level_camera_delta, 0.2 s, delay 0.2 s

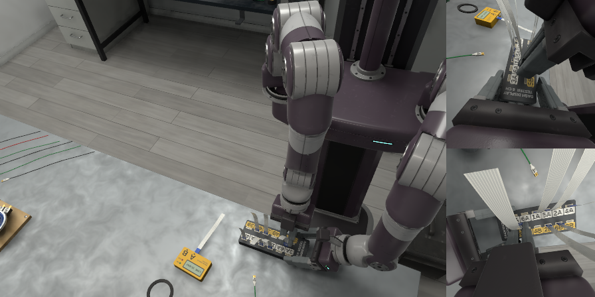R 82 835 387, -12 96 -26, -91 0 41, 10. L 100 857 374, -76 56 34, 40 0 91, 70. Base. Camera 1685, -8 76 65, 99 10 0

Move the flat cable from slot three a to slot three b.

R487499533500500500490 L501508502499500498490 B500500500
